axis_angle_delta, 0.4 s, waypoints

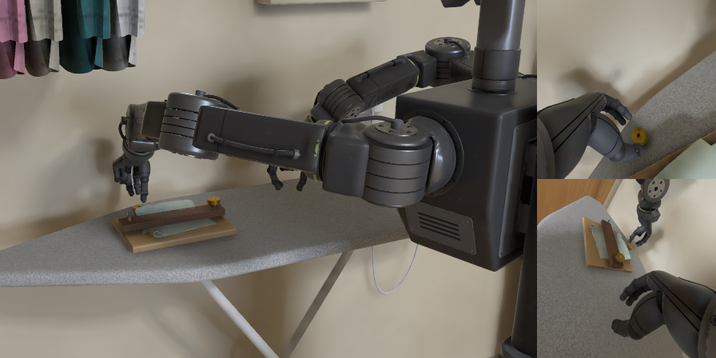R 476 4 961, 0 0 -100, 87 49 0, 30, tips 13 18 104, 20 60 105, 6 60 105, -8 34 55, -18 33 50. L 726 207 923, -1 0 -100, -98 18 1, 38, tips 12 -14 104, 20 -65 105, 5 -65 105, -9 -34 55, -18 -33 50. Base. Camera -429 895 1405, 70 -64 -32, -68 -74 0

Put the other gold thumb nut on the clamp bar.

right position: 0.0 0.0 0.0; gripper: 3.0; thumb: 0.0 0.0 0.0; index: 0.0 0.1 0.0; middle: 0.0 0.0 0.0; ring: -0.1 0.0 0.0; little: 0.1 0.0 0.0
left position: 0.1 0.1 -3.1; rotation: 0.37 -0.93 -0.03 0.9; gripper: 3.8; thumb: 0.0 0.0 0.0; index: 0.0 0.0 0.0; ring: 0.0 0.0 0.0; little: 0.1 0.0 0.0
base: 0.0 0.0 0.0
